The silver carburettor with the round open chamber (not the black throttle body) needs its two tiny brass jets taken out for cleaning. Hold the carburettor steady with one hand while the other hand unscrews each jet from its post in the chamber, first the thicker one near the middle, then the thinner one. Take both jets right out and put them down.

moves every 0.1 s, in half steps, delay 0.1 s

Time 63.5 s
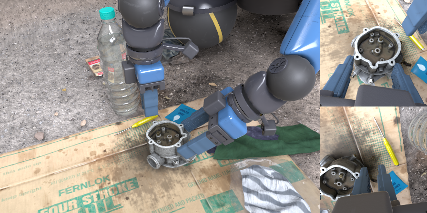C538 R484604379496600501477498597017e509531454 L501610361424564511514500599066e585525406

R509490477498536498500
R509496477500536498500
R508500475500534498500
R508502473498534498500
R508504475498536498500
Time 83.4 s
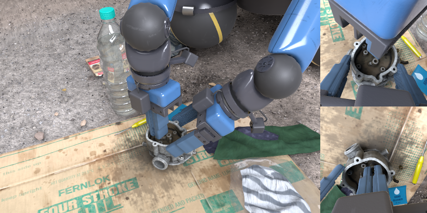C538 R489608365501600501420500560005e506518436 L496609363424564512515500599076e581522404

R496500496498434500505
R498500496498484502500
R500500494498542502500
R502500496498584500500
R504500498498604500500
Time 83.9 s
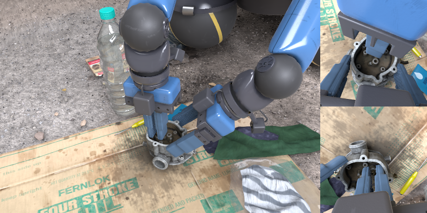C538 R489608365500600501412500547010e506518435 L497609363424564512516500599076e581522404

R504500498500610500500
R502500498500610500500
R500498496500610500500
R500500496500610500500
R500500496500612500500
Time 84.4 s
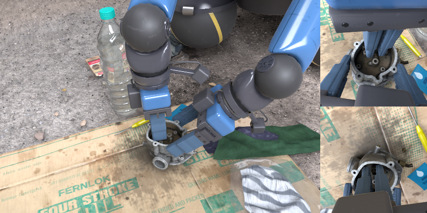C538 R489608364500600500495500600010e506517435 L497609363424564512516500599076e581522404

R500500496500612500500
R500498496500610500500
R498498496500610500500
R498500498500602500490
R498500500500562500500
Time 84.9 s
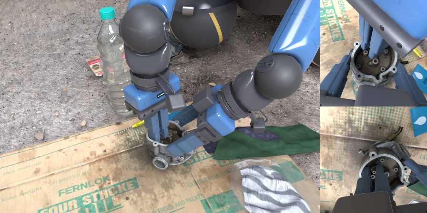C538 R489608363501600500584499555010e506516433 L497609363424564512516500599076e581522404

hold
hold
hold
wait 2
R498500500500454502500
R500500502500408502500
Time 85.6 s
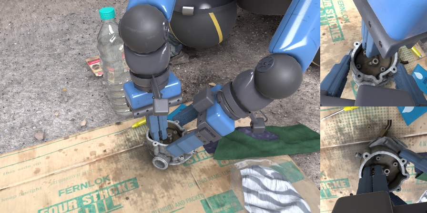C538 R489608363501600500590499543005e506515433 L497609363424564512516500599076e581522404

R500500502500392500500
R500500504500388500500
R498500504498386500500
R498500502498388500500
R496500502500388500500
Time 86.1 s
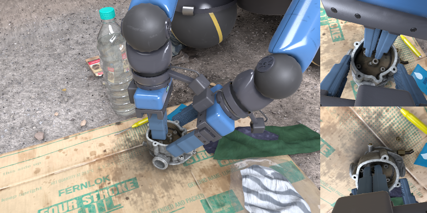C538 R490608364501600500512500599005e506517435 L496609363424564512516500599076e581522404

R496500502498388502500
R494500500498388500500
R494500500498386500500
R494500498498386500500
R496500498498394502510
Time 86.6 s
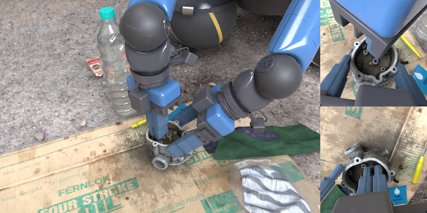C538 R489608365501600501420500560005e506518436 L496609363424564512515500599076e581522404

R496500498498434502504
R500500498498484500500
R502500498500540500500
R502500496500584500500
R502500498500604500500
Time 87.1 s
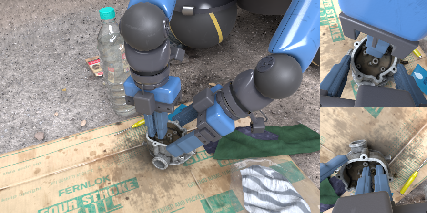C538 R489608365500600501412500547009e506518436 L497609363424564512516500599076e581522404

R502500498500610500500
R502500496500610502500
R502498496500610502500
R502500498500610500500
R500500496500610500500
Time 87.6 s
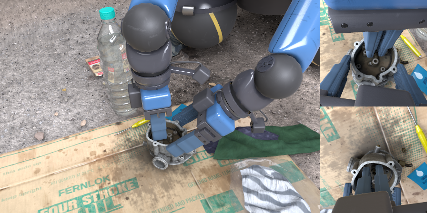C538 R489608364500600501495499600009e506517435 L497609363424564512516500599076e581522404

R498500496500610500500
R498498496500610500500
R498498496500612500500
R498500498500602502491
R498500500500562502500
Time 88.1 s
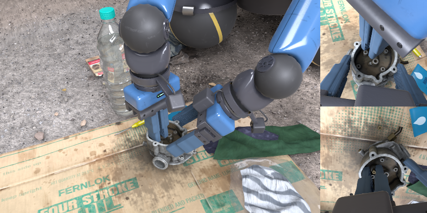C538 R489608363501600501584499555009e506515433 L497609363424564512516500599076e581522404

R500500500500514500500
R502500502500458500500
R502500502498412500500
R502500502500394500500
R500500502500392500500
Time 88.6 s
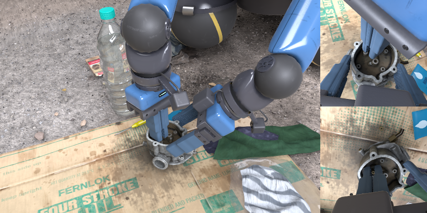C538 R489608364500600500567500574006e506516434 L497609363424564512516500599076e581522404

R500500502500390500500
R498500502500390500500
R498500502500388500500
R496500502498388498500
R496500500498390500500
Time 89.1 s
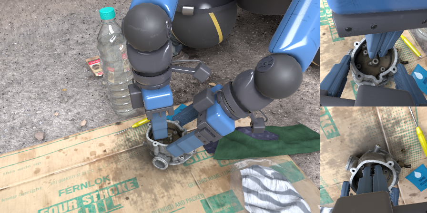C538 R490608365500600501469499595006e507517435 L497609363424564512516500599076e581522404

R496500500498390500500
R496500500500390500500
R496500498500398500510
R496500498498436500504
R498500496498486500500
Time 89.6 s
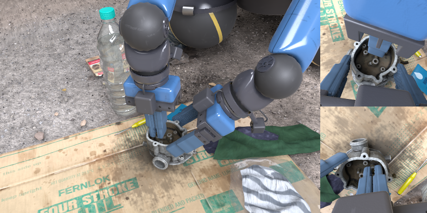C538 R489608365501600501403501526006e506518436 L497609363424564512516500599076e581522404

R500500496498544502500
R502500498500588502500
R504500500500606500500
R504500498500608500500
R502500498500610500500
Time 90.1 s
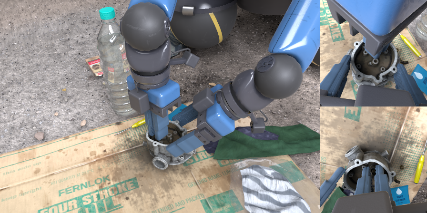C538 R489608365500600500446500584009e506518436 L497609363424564512516500599076e581522404

R502500496500610500500
R500500496500610500500
R500498496500610500500
R500500496500610500500
R498500496500610500500
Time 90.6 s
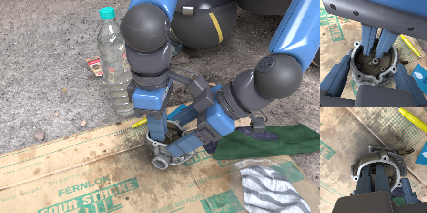C538 R489608364500600500536500593009e506517435 L497609363424564512516500599076e581522404

R498498498500612500500
R498500498500604500490
R498500498500562500500
R498498500500512500500
R500498502500458502500
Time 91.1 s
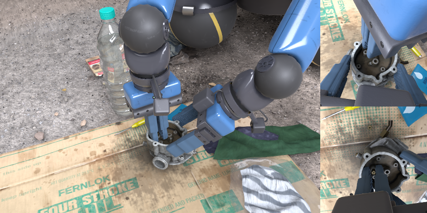C538 R489608363501600500591499541006e506516433 L497609363424564512516500599076e581522404

R502500502500414502500
R502500502500394500500
R502500502500390498500
R500500502500388500500
R500500502500390500500
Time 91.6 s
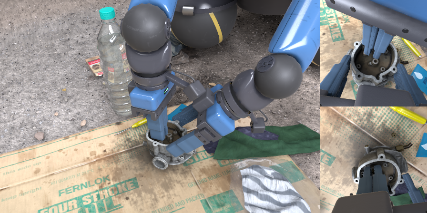C538 R489608364500600501531499595005e506517434 L497609363424564512516500599076e581522404

R498500502498390500500
R498500502498390500500
R496500500500388500500
R496500500500388500500
R496500500498390500500
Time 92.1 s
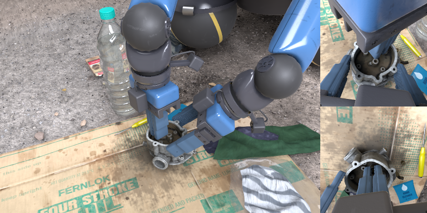C538 R489608365500600501433499574005e506518436 L497609363424564512516500599076e581522404

R496500500498398500510
R498500498500438500505
R498500498500480500500
hold
hold
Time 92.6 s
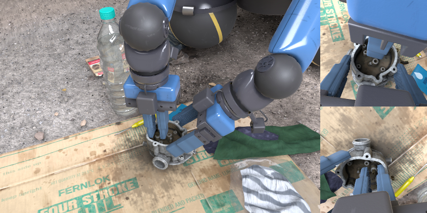C538 R489608365500600500403500525010e506518436 L497609363424564512516500599076e581522404

R500500500
hold
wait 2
R502498500500544500500
R502498502500590500500
R504498500500608500500
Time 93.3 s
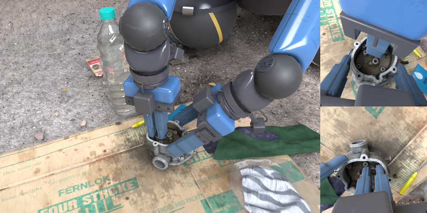C538 R489608365500600500412500547010e506518436 L497609363424564512516500599076e581522404

R504498498500610500500
R502498498500610500500
R500500498500610500500
R500500496500610500500
R500500496500610500500
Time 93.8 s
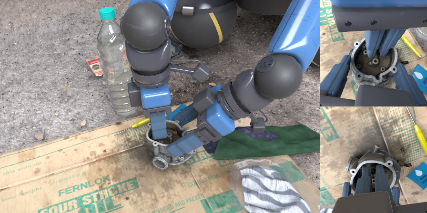C538 R489608365500600500495500600010e506518436 L497609363424564512516500599076e581522404

R500500496500610500500
R500500496500610500500
R498498496500610500500
R496500498502602500490
R498500500502564500500
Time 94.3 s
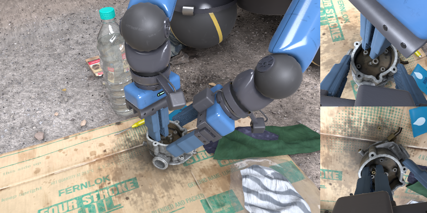C538 R489608364501600500588499547010e506516434 L497609364424564512516500599076e581522404

R500498500500514500500
R502500500498456500500
R502500502500414500500
R502500504500394500500
R500500504500390500500
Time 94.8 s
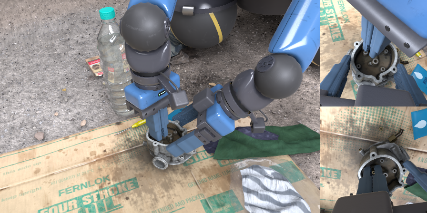C538 R489608364500600501567499574005e506517434 L497609364424564512516500599076e581522404

R500500504500390500500
R500500504500390500500
R498500504500390500500
R498500504500390500500
R498500502500390500500
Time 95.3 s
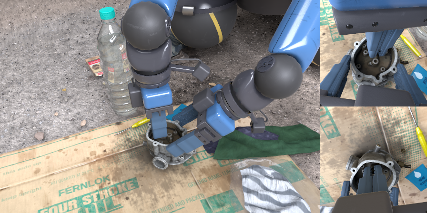C538 R489608365500600500469500595005e507518436 L497609364424564512516500599076e581522404

R496500502500390500500
R496500502500390500500
R496500502500398500510
R498500500500436500505
R498500500500486500500
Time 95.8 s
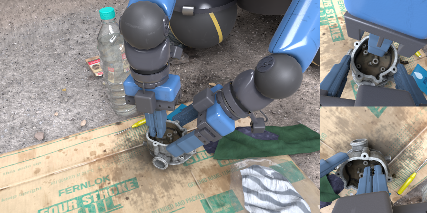C538 R489608365500600500404500528005e506519437 L497609364424564512516500599076e581522404

R500500500500544500500
R502500500500588502500
R502500500500606502500
R504500498500610500500
R502500496500612500500
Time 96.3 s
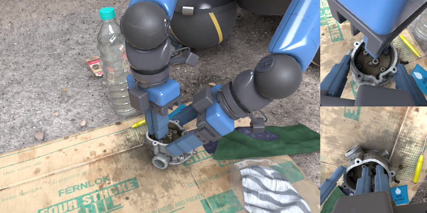C538 R489608365500600500437500578010e507519437 L496609364424564513516500599076e581522404

R502500496500612500500
R502500496500610500500
R500498496500610500500
R498498496500610500500
R498500496500610500500
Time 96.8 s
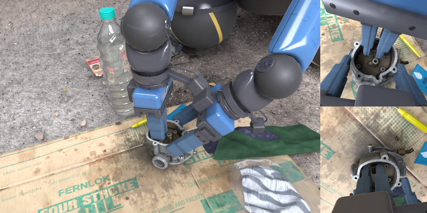C538 R489608364500600500546500589010e506517435 L497609364424564513516500599076e581522404

R498500496500610500500
R498500498500602500490
R498498500500564500500
R500498500500514500500
R500500500500456502500
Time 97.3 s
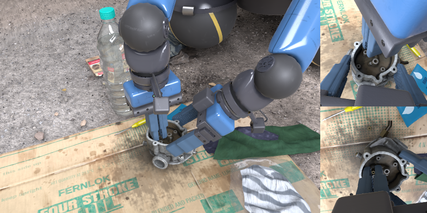C538 R489608364501600500592499539006e506516434 L497609364424564513516500599076e581522404

R502498502500412500500
R502498502500394500500
R500498502500390500500
R500498502500390500500
R498496502498390500500
